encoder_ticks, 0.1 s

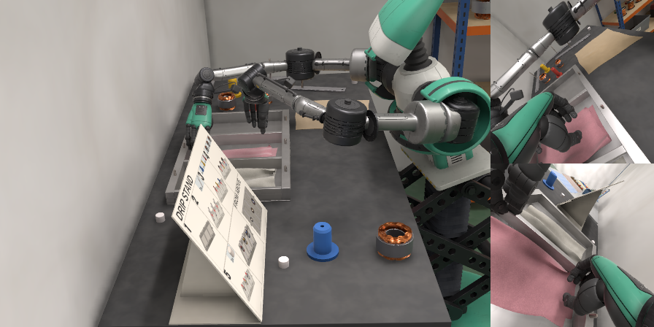R joints 103 33 -83 50 120 -71 -69, 693 -179 48, 10 4 -99, 20 98 6, 24, tips 16 29 124, 21 66 125, 4 70 125, -13 68 122, -28 71 109. L joints 114 10 -88 73 121 -67 -42, 513 -134 116, 0 -1 -100, 20 98 -1, 24, tips 15 -27 124, 21 -67 125, 4 -66 125, -13 -67 122, -27 -69 109. Torso joints 144. Base. Camera 744 1476 845, -9 -88 -46, -99 14 -7
3219,2427,1099,2618,3414,1245,1265,24,16,29,124,21,66,125,4,70,125,-13,68,122,-28,71,109,3341,2164,1047,2874,3425,1287,1568,24,15,-27,124,21,-67,125,4,-66,125,-13,-67,122,-27,-69,109,144,0,0,2048

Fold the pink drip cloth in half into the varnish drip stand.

3201,2424,1103,2612,3410,1256,1253,20,16,33,123,21,64,125,4,68,125,-13,67,122,-28,68,109,3341,2164,1047,2874,3425,1287,1568,24,15,-28,125,21,-67,125,4,-66,125,-13,-67,122,-27,-69,109,144,0,0,2048
